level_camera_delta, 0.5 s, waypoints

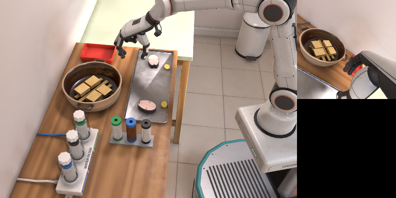R -62 932 1105, -1 100 1, -98 -2 17, 69, tips 21 21 177, 34 110 179, 9 111 178, -14 57 94, -31 56 85. Base. Camera 1048, 1 74 67, 100 -1 0

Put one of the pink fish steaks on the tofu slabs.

R590530557500475498498t500502500i500500499m500499500r500500499l501500499 B500500500
